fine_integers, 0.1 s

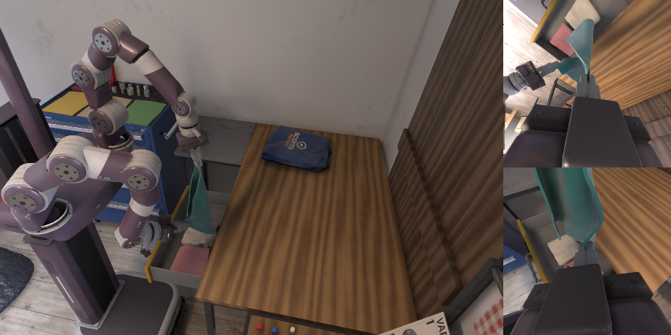R 363 26 953, 49 72 -50, 87 -47 18, 3. L 389 157 1153, 14 -4 -99, 82 57 9, 3. Base. Camera 720 -683 1865, -12 76 -64, 98 19 3
36282,2608,95271,-20253,-13558,-13100,294,38923,15684,115306,13934,26597,409,281,0,0,0

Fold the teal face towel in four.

36531,-869,96649,-20608,-14818,-12463,0,38737,15001,114487,14832,25288,84,183,3,-2,0
